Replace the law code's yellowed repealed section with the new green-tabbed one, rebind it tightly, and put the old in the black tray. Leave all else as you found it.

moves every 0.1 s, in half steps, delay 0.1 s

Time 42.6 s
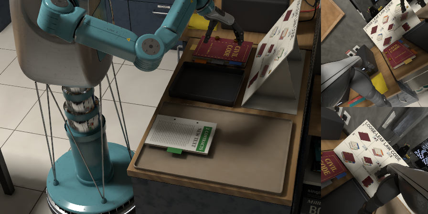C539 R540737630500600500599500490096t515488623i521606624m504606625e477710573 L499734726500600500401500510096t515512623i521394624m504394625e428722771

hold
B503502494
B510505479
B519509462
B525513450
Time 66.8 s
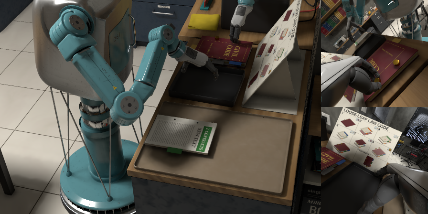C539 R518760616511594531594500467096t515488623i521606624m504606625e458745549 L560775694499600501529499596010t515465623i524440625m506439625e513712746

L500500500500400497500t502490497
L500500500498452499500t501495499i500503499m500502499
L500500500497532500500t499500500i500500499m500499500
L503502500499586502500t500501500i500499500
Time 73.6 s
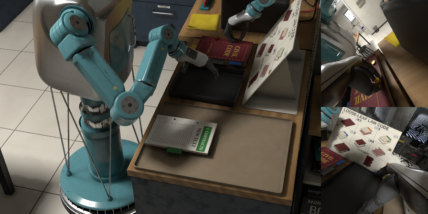C539 R518761616511594531594500467096t515488623i521606624m504606625e458745549 L560775693500600499597500477015t515469624i524439626m506439625e525711717

L502500501502484501500t501486496i499505498m500504498
L500500503500416500500
L499500504501392498500i499506498m500505498e492508540
L499500502502388501500t502489497i499506498
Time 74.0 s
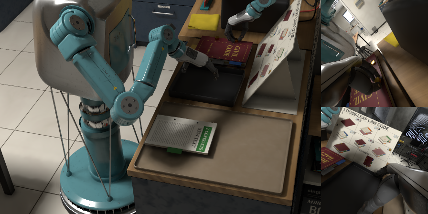C539 R518761616511594531594500467096t515488623i521606624m504606625e458745549 L561774693500600500600500495011t514465623i524439625m506440624e525711716

L499500502500388500500m500506498
L499500502500388500500t503488496e463502603
L499500502500388500500
L499500502500386500500
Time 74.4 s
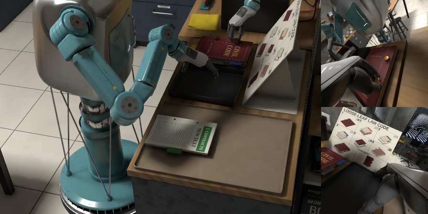C539 R518761616511594531594500467096t515488623i521606624m504606625e458745549 L561774694500600501572499569010t514465624i524440625m507440624e520712733

L497500500498386499500e436488603
L497500500498390499500
L497500500498396499500
L498500499498410499500
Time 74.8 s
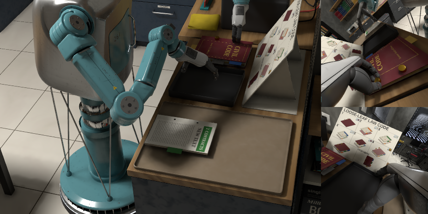C539 R518760616511594531594500467096t515488623i521606624m504606625e458745549 L560774694500600502499498600010t515465623i524440625m507440624e508710754

L498500499497446500500
hold
hold
hold
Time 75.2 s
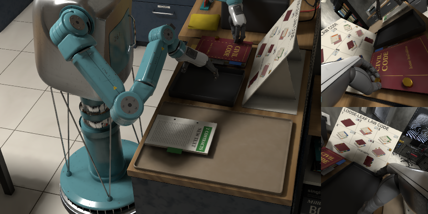C539 R518761616511594531594500467096t515488623i521606624m504606625e458745549 L560774694499600500467499594010t515465623i524440625m507440624e501708761

L500500500500542500500t502491498i499504499m500503499
L500500500500582500500t501498500i500501500m500501500
L501502498499602502500t500501500i500500499m500499500
L501502498499608502500t499501500i500499500
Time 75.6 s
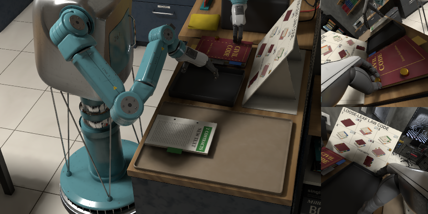C539 R518761616511594531594500467096t515488623i521606624m504606625e458745549 L560774694500600501505499600011t515466624i524439625m507440625e505710756

L501500498500612500500t499501500m500498500
L501500498500612500500m500499500e559502396
L501500498500612500500
L501498498501612498500t500500499i500501500
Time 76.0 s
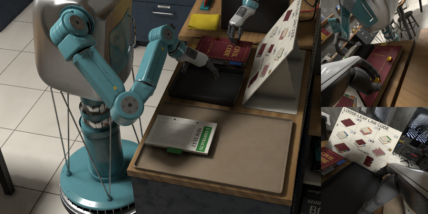C539 R518761616511594531594500467096t515488623i521606624m504606625e459745549 L560775694499600499576501565015t515468624i524438625m506438625e518713737

L501498498501610498500t500499499e530488408
L501498498503610500500t500501500
L501498498503612500500t500499500
L501500498501606498500t501494498i499502499m500502499
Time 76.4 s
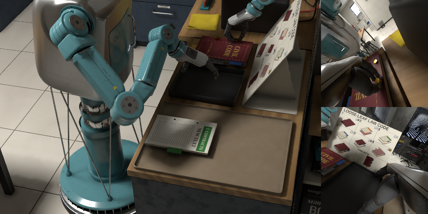C539 R518760616511594531594500467096t515488623i521606624m504606625e458745549 L560774693499600499599501489015t515469624i524439625m506438625e524712718

L502500501501538498500t501488497i499505499m500505499e502490494
L503500503503452497500t501487496i499506498m500505498
L502500504503402497500
L500502503501390498500t502489497i499507498m499504498
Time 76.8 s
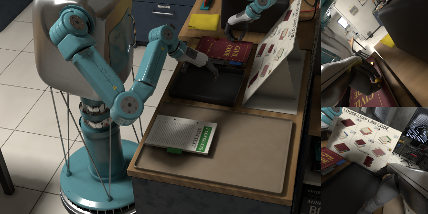C539 R518760616511594531594500467096t515488623i521606624m504606625e458745549 L561774693500600500599500483011t514465623i524439625m507440624e525711715

L500502503500388500500e482508571
L499500502500388500500
L499500502500388500500t504489497m500504499
L499500502500388500500e447498610
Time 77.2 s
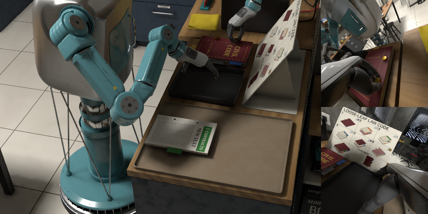C539 R518761616511594531594500467096t515488623i521606624m504606625e458745549 L561774693500600501580499560010t513465623i524440625m506441624e521713729

L499500502498388499500
L496502502498388499500
L497500500498392499500
L497502500500398500500e446472564
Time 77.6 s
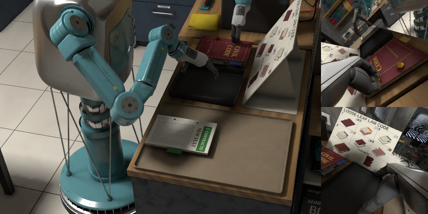C539 R518760616511594531594500467096t515488623i521606624m504606625e458745549 L560774694500600501511499599010t514465623i524440625m506441624e509712751

L497502500498444499500t502494498i499503499m500502499
L498500499497520500500t499500500i500501500m500501500e505514491
L498502499499578502500t500501500i500499500m500499500
L498502499499602502500t500502500i500499500m500498500
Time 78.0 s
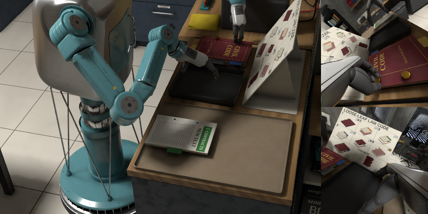C539 R518760616511594531594500467096t515488623i521606624m504606625e458745549 L560774694499600501494499600012t514466624i524439625m506441624e504710758

L500500500497610500500
L501500498499612502500
L501500498500612500500e559494393
L501500498501610498500
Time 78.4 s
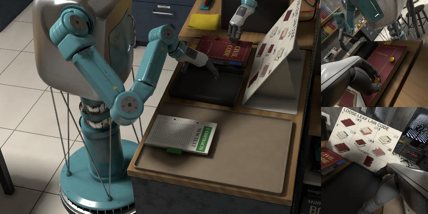C539 R518761616511594531594500467096t515488623i521606624m504606625e458745549 L560775694499600499568501574015t514468624i524438625m506439624e516715740

L503496500501610498500t500499500
L501498498503612500500e527486413
L501498498503612500500t501501501i500503500m500502501
L503498500501612498500t501497499i500502499m500500501
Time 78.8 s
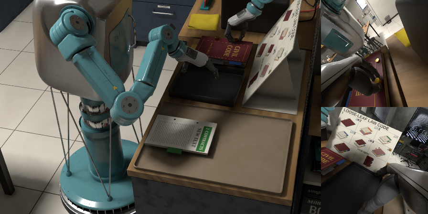C539 R518761616511594531594500467096t515488623i521606624m504606625e458745549 L560775693499600499600501501015t514468624i524438625m506439624e524713720

L502500501501584498500t502491498i499504499m500502499e506478484
L502500501503502497500t502485496i499507498m500505498
L502500501503428497500t501488497m500504498
L500500503501394498500t501491497i499506498m500503499e494508535
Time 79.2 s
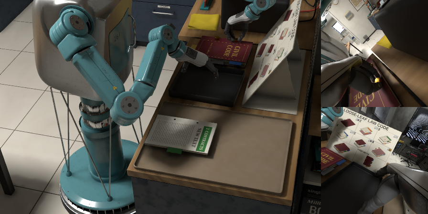C539 R518760616511594531594500467096t515488623i521606624m504606625e458745549 L560774693500600500596500472010t515465624i524440625m506441624e525710715

L500500503500390500500
L500500503500390500500t502490497i499506498m500504499
L499500502500388500500t502488496
L499500502500388500500m500505498
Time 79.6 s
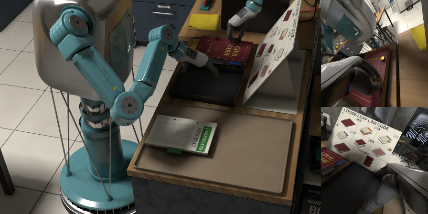C539 R518761616511594531594500467096t515488623i521606624m504606625e458745549 L561774693500600501587500550010t514466624i524440625m506441624e522712726

L499500502500388500500i498507498e447494607
L499500502498388499500t503488497
L497500500500390497500
L497500500500396497500
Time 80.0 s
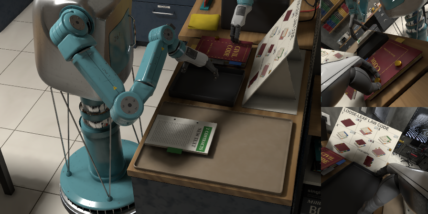C539 R518760616511594531594500467096t515488623i521606624m504606625e458745549 L560774694499600501522499598010t514465624i524440625m506441624e512711748

L497500500498410499500t503490497i499506498m500504498
L498500499497476500500t501496499i500502500m500501500
L500500500498552499500t500501500i500499500m500499500
L501502498500596500500t500501500i500499500
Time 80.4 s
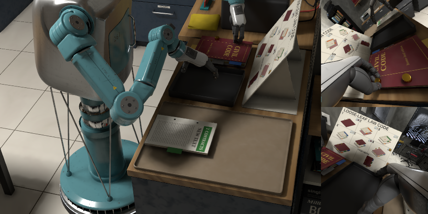C539 R518760616511594531594500467096t515488623i521606624m504606625e458745549 L560774694499600501485499599011t514466624i524440626m506440625e503709759

L501502498499608502500t500502500i500498500m500498500
L500500500499610502500
L501500498500612500500i500499500e559502396
L501500498501612498500
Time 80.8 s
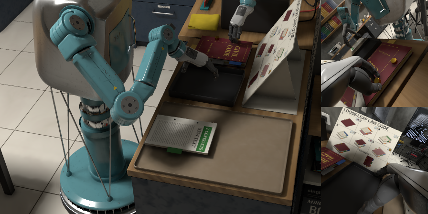C539 R518760616511594531594500467096t515488623i521606624m504606625e458745549 L560775694499600499559501581015t514468624i524438626m506438625e514713743

L501498498501612498500
L501498498501612498500e535488406
L501500498503612500500t501500501i500502500m500500501
L503498500503612500500t501498500
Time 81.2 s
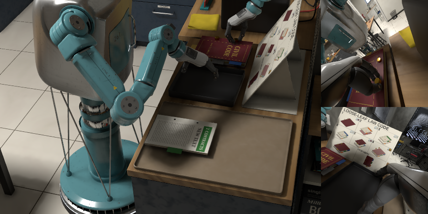C539 R518761616511594531594500467096t515488623i521606624m504606625e458745549 L560774693500600499599501511016t514469624i524437626m506438625e523712722

L503500500501610498500t501493498i499504499m500502499
L502500501501578498500t501487496i499506498m500506497e504484493
L500500500501534498500t501485495i499508497m500507497
L500500500501508498500t501487496i499507498
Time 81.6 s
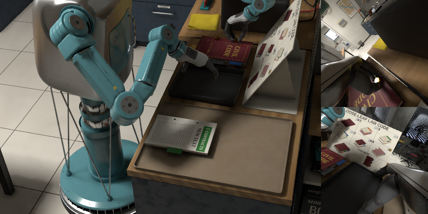C539 R518760616511594531594500467096t515488623i521606624m504606625e458745549 L560774693499600500586500449011t515466624i524440625m506440624e525710715

Lt500492498i499505499m500503500
hold
L502498501500468500500m500503499
L502500501500422500500t500492498i499504499
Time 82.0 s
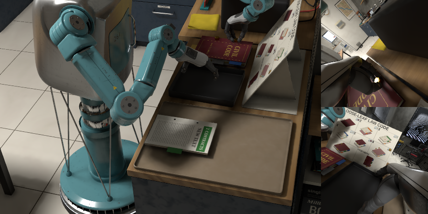C539 R518760616511594531594500467096t515488623i521606624m504606625e458745549 L560774693500600500586500450011t515466624i524440625m507440625e525709715

L500500503501396498500t501493498
L499500502501390498500
L499500502500390500500e483506570
L499500502500390500500i499503499m499503499
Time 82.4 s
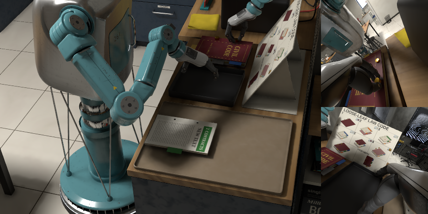C539 R518761616511594531594500467096t515488623i521606624m504606625e458745549 L560774693500600501598500522011t514466624i524441626m507440625e524712720

L499500502500390500500t502494499
L499500502498388499500e451498608
L499500502498388499500
L497500500498390499500t501495499i499503499m500502499
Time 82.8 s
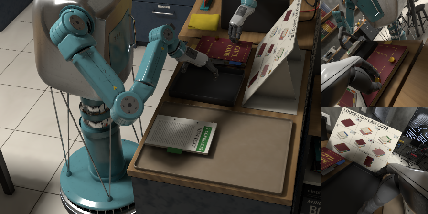C539 R518760616511594531594500467096t515488623i521606624m504606625e458745549 L560774694500600501550499587011t515466624i524440626m506440625e516713741

L497500500498394499500t501497499i500502499m500501499
L497502500498398499500e445476566
L498500499498438499500t501499500i500501500m500501500
L500500500498514499500t500499500i499500500m500501500e505508494
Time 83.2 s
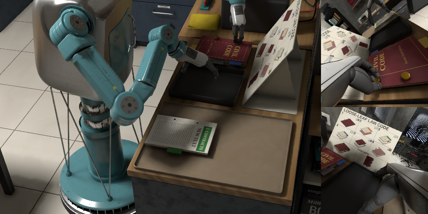C539 R518760616511594531594500467096t515488623i521606624m504606625e458745549 L560774694499600501478499598012t515466624i524440625m506439625e504709758

L500502500500574500500t500501500i499499500m500499500
L500502500499602502500t500502500i500499500
L501500498499610502500t500503500i500498500m500498500
L501500498500612500500i500498500m500498500
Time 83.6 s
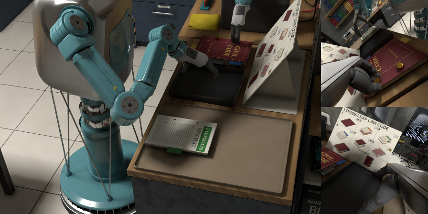C539 R518761616511594531594500467096t515488623i521606624m504606625e458745549 L560774694499600500530500595015t515468625i524438626m506438625e509712751

L500500497500612500500m500498500e559496396
L501500498500612500500t500501500m500499500
L503498500501612498500
L501498498503612500500
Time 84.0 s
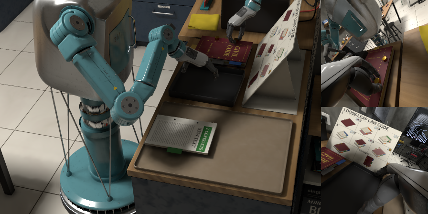C539 R518761616511594531594500467096t515488623i521606624m504606625e459745549 L560774694500600498590501543018t515470625i524436626m506436625e521713730

L501498498503612500500t500496500i500504500m501503501e517484430
L501500498503612500500t501497499i500502499m501500500
L502500501501590498500t501492498i500505499m500503499e507476482
L502500501501512498500t501488496i499506498m500505497
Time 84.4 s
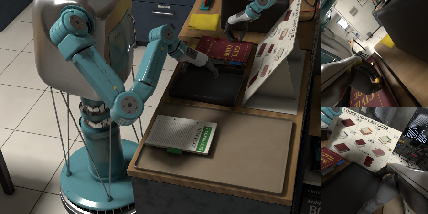C539 R518760616511594531594500467096t515488623i521606624m504606625e458745549 L560774693499600499593501464015t515468624i524439625m507437625e525711716

L500500503504432498500t501486496i499507498m499506498
L499500502503396500500e493508530
L499500502500390500500t502487496
L499500502501388498500m500503499
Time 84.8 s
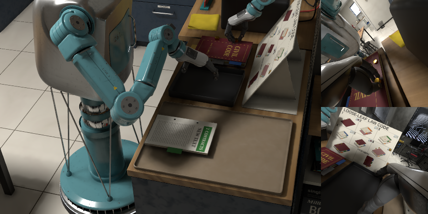C539 R518761616511594531594500467096t515488623i521606624m504606625e458745549 L560774693500600500600500509010t515466624i524441625m506440624e525710718

L499500502501388498500
L499500502500388500500
L499500502498388499500e445496608
L497500500498388499500
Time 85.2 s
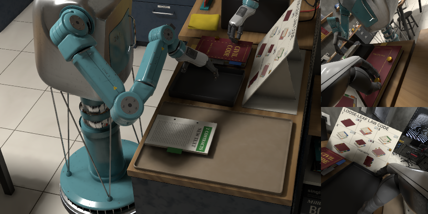C539 R518760616511594531594500467096t515488623i521606624m504606625e459745549 L560774694500600501561499579010t514465624i524441625m506440624e518712737

L497500500498388499500
L498500499498394499500
L498500499498404499500t503490497
L500500500498468499500t501496499i499502499m500501499
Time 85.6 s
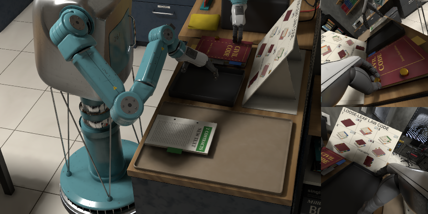C539 R518760616511594531594500467096t515488623i521606624m504606625e458745549 L560774694500600501487499599010t514465624i524440625m506440624e506710756

L500500500497546500500t500501500i500499500m500499500
L501502498499592502500i500499500m500499500
L501500498499608502500t499502500i500499500m500498500
L501498498499612502500
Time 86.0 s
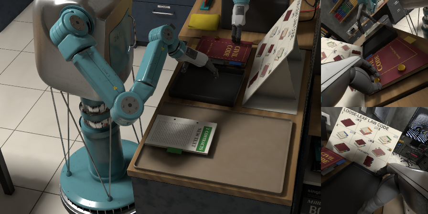C539 R518761616511594531594500467096t515488623i521606624m504606625e458745549 L560775694500600501521500598013t515467624i524438625m506438624e508711754

L501498498500612500500e561502397
L501500498500612500500
L501498498500612500500m500501500e545488394
L500500497503610500500t500501500
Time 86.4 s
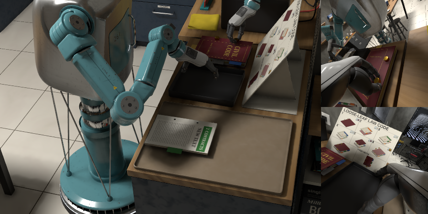C539 R518760616511594531594500467096t515488623i521606624m504606625e458745549 L560775694500600499586501551015t514468624i524438625m506437624e520713733

L501498498503610500500t501501500m501498501
L501498498503612500500i500503500m501503501
L501498498501612498500t501496499i500501500m501500500e509482471
L500500500501556498500t501491498i499503499m500503499
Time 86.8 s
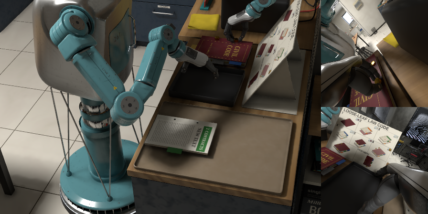C539 R518760616511594531594500467096t515488623i521606624m504606625e458745549 L560774693499600499596500473015t515469624i524439625m507438625e525711717

L502498501503466500500t501486496i499505498m499504498
L500500503503408500500t501490497
L499500502500392500500t502490497
L499500502500388500500t502489497i499505499e482506568
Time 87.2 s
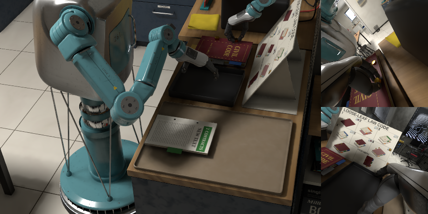C539 R518761616511594531594500467096t515488623i521606624m504606625e458745549 L561774693500600500600500499011t514465623i524440625m506440624e525711717

L499500502500388500500
L499500502500388500500t502488496i499506498m500504498
L499500502500388500500e450498609
L497500500500388500500
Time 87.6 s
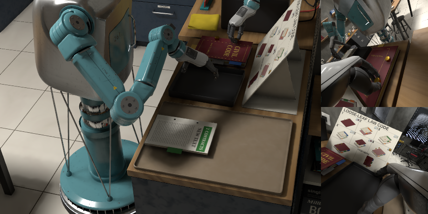C539 R518761616511594531594500467096t515488623i521606624m504606625e458745549 L560774694500600501569500572010t514465623i524440625m506440624e519713734

L497500500498388499500t503488497
L497500500498392499500
L497500500498396499500e442476569
L498500499498416499500
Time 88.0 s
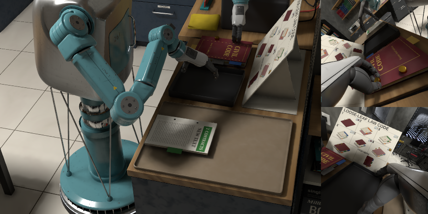C539 R518760616511594531594500467096t515488623i521606624m504606625e458745549 L560774694499600501496499600010t515464624i524440625m506440624e507711754

L498500499498454499500
L498500499
hold
hold
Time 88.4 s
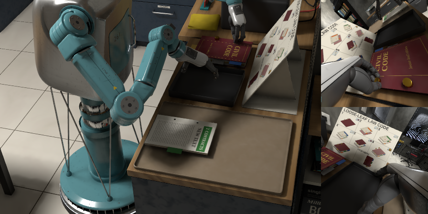C539 R518761616511594531594500467096t515488623i521606624m504606625e458745549 L560774694499600501467499594010t515465624i524440625m506440624e501707761

L500500500500542500500t501493498i499504499m500503499e515518482
L503500500500582500500t500499500i500501500m500501500
L501502498499602502500t500501500i500499500m500499500
L501500498499608502500t500501500i500499500m500498500
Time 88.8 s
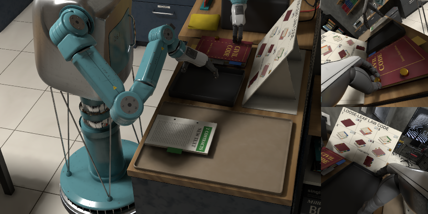C539 R518760616511594531594500467096t515488623i521606624m504606625e458745549 L560774694500600501504499600011t515466624i524439625m506439624e505711756

L500500497499612502500t500501500i500499500
L500500497500612500500e565498395
L501500498500612500500
L504498498501612498500m500502500
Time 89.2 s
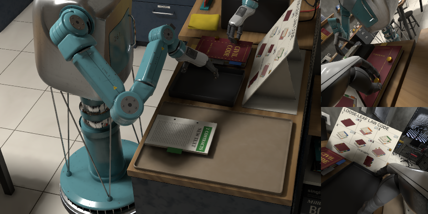C539 R518761616511594531594500467096t515488623i521606624m504606625e458745549 L560775694500600499576501565015t515468624i524438625m506437624e518714737

L503498497503612500500t500499499e531488404
L501498498503612500500t500499500i499501500m500499501
L501498498503612500500i499500500
L501498498501606498500t500494499i499502500m500501500e508480475
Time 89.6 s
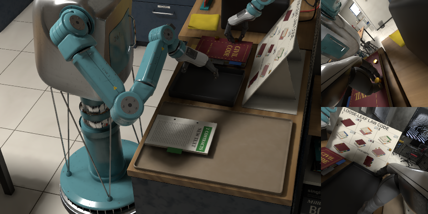C539 R518761616511594531594500467096t515488623i521606624m504606625e458745549 L560774693499600499599501489015t515468624i524438625m506438625e524712718

L500498500503538500500t501488497i499505499m500504499e503480490
L500500503503450500500t501486496i499507498m500506498
L500500503501402498500
L500500503501390498500t502486496i499507498m500504499e489506551
